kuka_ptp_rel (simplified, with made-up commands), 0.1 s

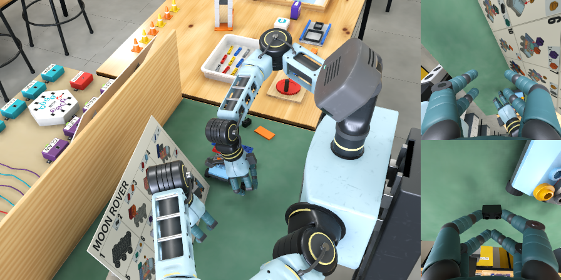R joints 99 33 -108 120 -71 81 -21, 291 -86 947, -33 -8 -94, 23 -97 0, 25, tips 18 -19 131, 19 23 131, -19 5 126, -19 -5 126. L joints 123 70 -104 131 -59 86 41, 332 184 1094, -8 -25 -97, 95 -32 0, 43, tips 19 30 131, 19 -29 131, -19 -30 131, -19 30 131. Torso joints 718. Base. Camera 39 718 1973, 29 -64 -71, -92 -39 -3

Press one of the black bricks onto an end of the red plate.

R: PTP_REL {A1 1.59, A2 0.58, A3 1.89, A4 -0.09, A5 2.37, A6 1.93, A7 0.09}
R: GRIP(10.5)
L: GRIP(43.5)
